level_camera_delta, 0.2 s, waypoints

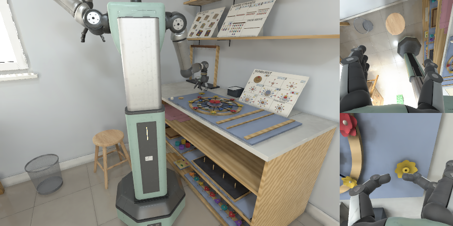R 305 451 1633, 0 100 -1, -49 1 87, 23, tips 0 -21 129, 23 102 129, 0 20 131, -23 101 131. L -577 -7 1447, 0 100 0, 98 0 19, 126, tips 0 76 145, 23 -74 147, 0 -74 147, -23 -74 147. Base. Camera 1308, -1 38 92, 100 2 0

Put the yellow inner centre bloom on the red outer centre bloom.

R495513524501500500499t500500500i500500501m500500500r500503498 L500500500500500500500 B500500500
